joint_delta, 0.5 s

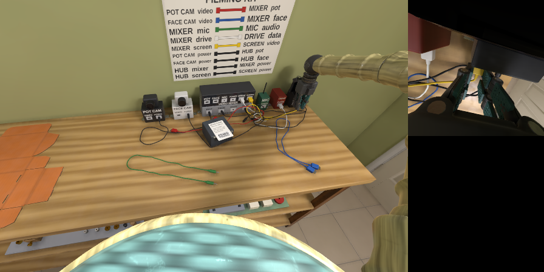R joints 109 39 42 61 -63 -71 0, 919 -501 49, -4 -9 -100, 20 -98 8, 20. Torso joints 689. Base. Head 3 48. Camera 128 3 636, 67 3 -75, 5 -100 0

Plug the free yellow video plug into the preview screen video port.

R490491512483491496501480 B500500499
